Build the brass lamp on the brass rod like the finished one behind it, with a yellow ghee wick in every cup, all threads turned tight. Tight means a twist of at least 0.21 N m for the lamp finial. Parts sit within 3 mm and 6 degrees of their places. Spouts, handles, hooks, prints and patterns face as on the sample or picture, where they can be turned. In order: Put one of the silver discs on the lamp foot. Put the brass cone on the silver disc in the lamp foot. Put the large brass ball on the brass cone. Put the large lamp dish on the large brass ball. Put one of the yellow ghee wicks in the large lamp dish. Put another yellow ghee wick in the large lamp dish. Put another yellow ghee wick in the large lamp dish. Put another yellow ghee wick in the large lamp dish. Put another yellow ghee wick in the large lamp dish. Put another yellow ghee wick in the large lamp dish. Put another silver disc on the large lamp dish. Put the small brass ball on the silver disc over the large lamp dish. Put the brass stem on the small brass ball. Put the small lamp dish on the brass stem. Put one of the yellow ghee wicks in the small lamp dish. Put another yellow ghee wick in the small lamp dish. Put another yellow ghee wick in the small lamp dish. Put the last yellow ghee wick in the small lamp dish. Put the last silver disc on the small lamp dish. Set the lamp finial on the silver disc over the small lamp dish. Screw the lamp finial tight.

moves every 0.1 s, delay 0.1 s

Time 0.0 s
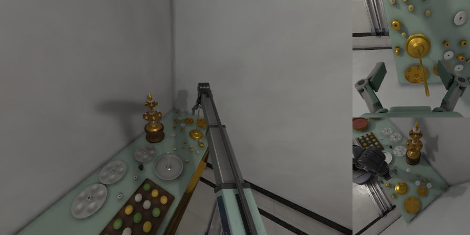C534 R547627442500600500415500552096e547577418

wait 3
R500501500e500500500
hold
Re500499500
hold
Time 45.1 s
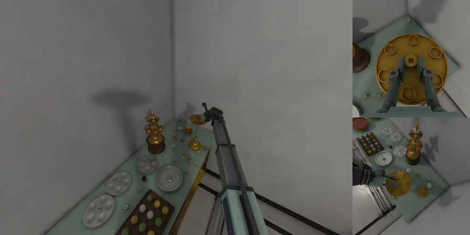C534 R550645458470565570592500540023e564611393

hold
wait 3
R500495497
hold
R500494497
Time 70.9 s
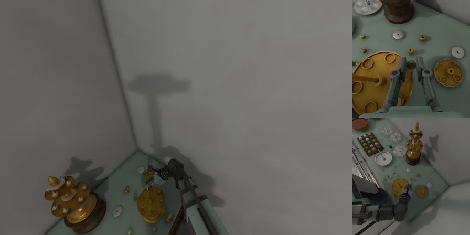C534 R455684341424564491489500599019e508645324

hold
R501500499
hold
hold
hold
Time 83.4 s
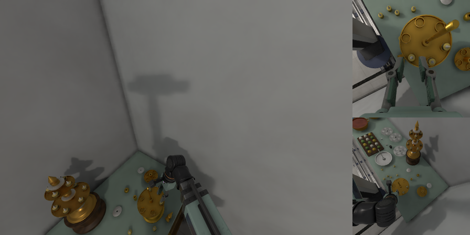C534 R478669322467592477444500583030e507620313

R489434494502500496500
R488434494503500495500
R486436492503500495500
R478446487504500493500
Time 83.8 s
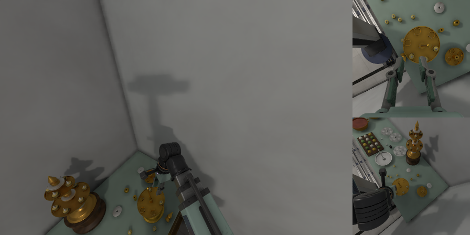C534 R474648321472594481444500583030e503605311

R470462482505500492500
R465494480505500491500
R465525480505500492500
R469548482504500494500
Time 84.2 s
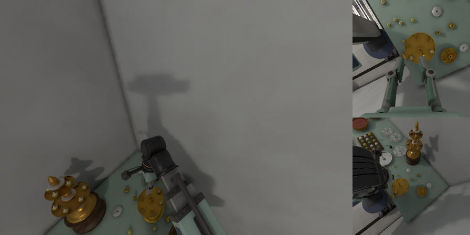C534 R464638315481597487444501583030e491592305

R473558484503500495500
R475560485503500496500
R476561486503500496500
R476560486503501496500
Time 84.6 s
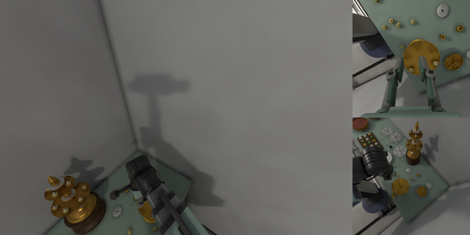C534 R455659309488599491444501583030e480606298

R477560486503501496500
R477560486503500496500
R476561486503500496500
R476561486503500496500
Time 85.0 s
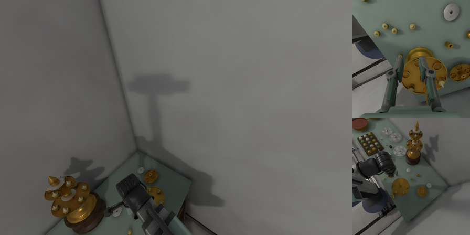C534 R445683303494600495445501583030e468627290

R476560486503500496500
R478557487503500497500
R479553488503500497500
R484542491
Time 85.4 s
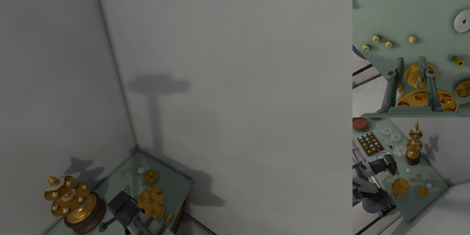C534 R438702299498600498445501584030e461640287

R488529493501500498500
R494515496
R497507498
hold
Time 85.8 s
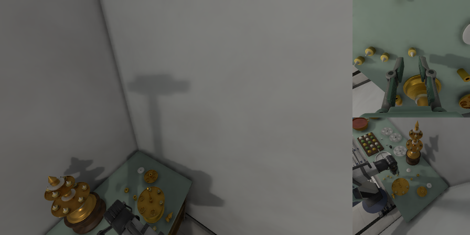C534 R434712296500600499445501584030e455651284

R500500500
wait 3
R500506501
R499513502
R499520502
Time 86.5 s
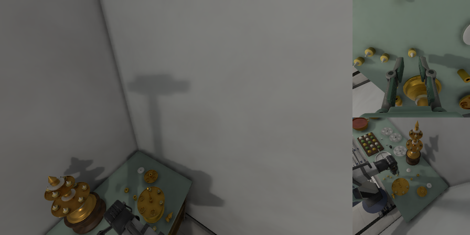C534 R434713297500600499445501584030e455652284

R499522501
R500519500
R500515500
R500509500
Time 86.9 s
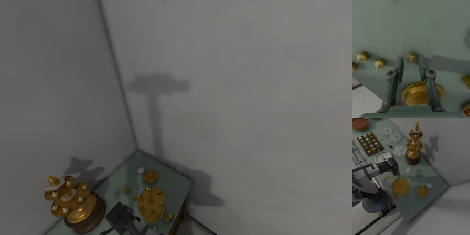C534 R434720297500600499445501584030e454658285

hold
hold
hold
R500500500500500500487
hold
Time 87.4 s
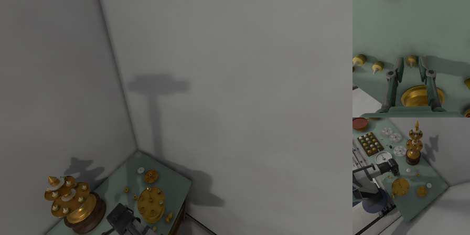C534 R434722297500600499445501584030e454659285

hold
hold
R500499500500500500496
R500492500
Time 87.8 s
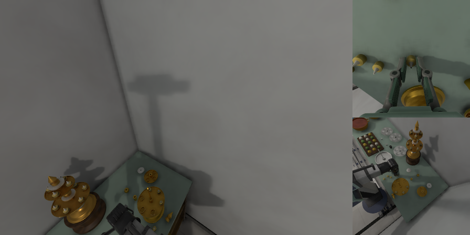C534 R434722297500600499445501584019e454659285

R500481500
R501467501
R501455502
R503446506
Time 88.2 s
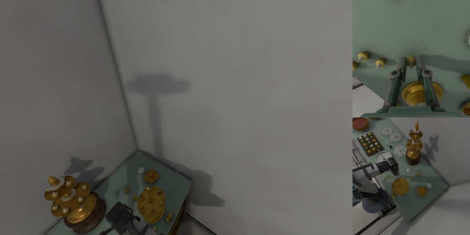C534 R434716297500600499445501584019e454654284

R505441510
R508441518500499500500
R512445526
R517456537
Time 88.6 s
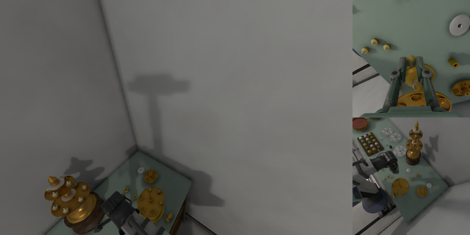C534 R436693301500600499445500583019e457634289

R521469546500499500500
R523485551500498499500
R523497550
R518505540
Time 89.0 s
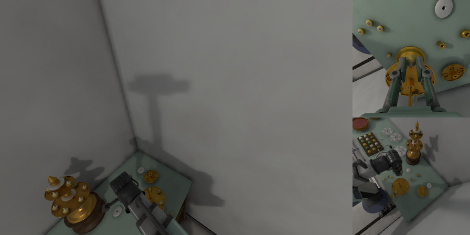C534 R443683317500600499443501582019e462627303

R513507528
R507505515501500500500
hold
hold
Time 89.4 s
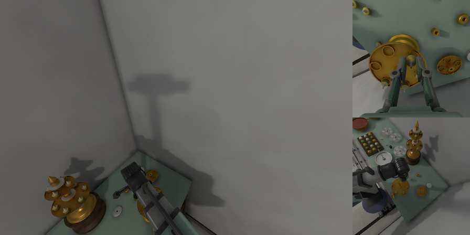C534 R447685327500600499443501582019e465629309

hold
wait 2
R500504501
R500509502
R500512502
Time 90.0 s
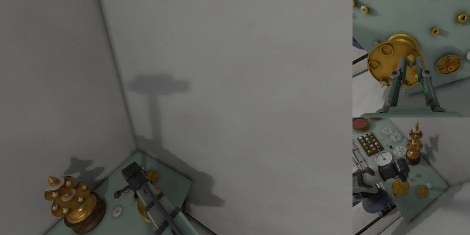C534 R447686327500600500443501582019e465630310

R500512501
R500511500
R500509500
R500506500
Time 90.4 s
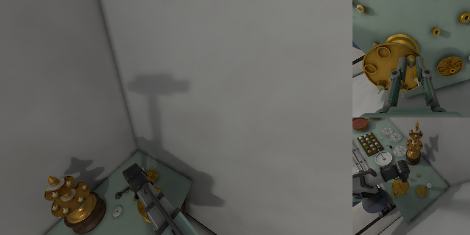C534 R447690327500600499443501582019e465633310

hold
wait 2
R500501500500500500511
hold
hold
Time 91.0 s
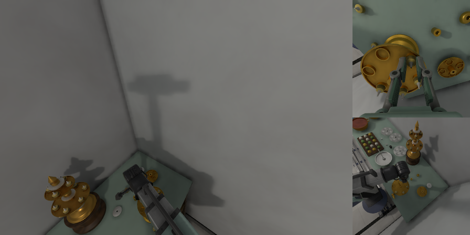C534 R447691327500600500443501582019e465634310

hold
hold
hold
R500495500
R500486500
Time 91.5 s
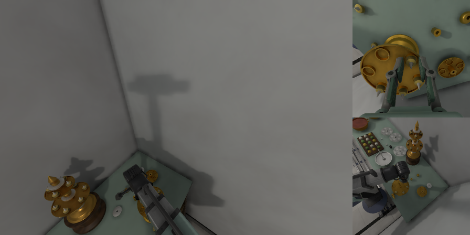C534 R447691327500600500443501582030e465634310

R497478496499499501500
R492472489498497503500
R484480476495494507500
R476497463492491510500
